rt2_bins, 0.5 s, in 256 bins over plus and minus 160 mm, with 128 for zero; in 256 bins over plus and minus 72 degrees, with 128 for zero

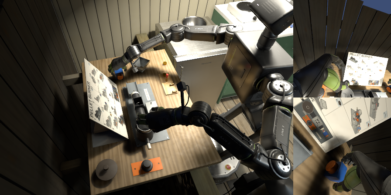R 707 -334 60, 5 -41 -91, 99 16 -2, 74, tips 15 2 124, 21 91 126, 4 91 125, -13 92 122, -28 93 108. L 591 226 339, 28 -71 -64, -93 -37 0, 46, tips 15 -16 124, 23 -77 126, 6 -78 125, -10 -40 66, -22 -39 60. Base. Camera 651 668 970, -8 -63 -77, -99 14 0

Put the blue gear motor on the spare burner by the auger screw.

0 129 126 122 128 128 128 58 128 128 128 128 128 128 128 128 128 128 128 128 128 128 128 128 128 128 128 128 128 132 128 128 128 128 128 128 128 128 128 128 128 128 128 128 128 128 128 128
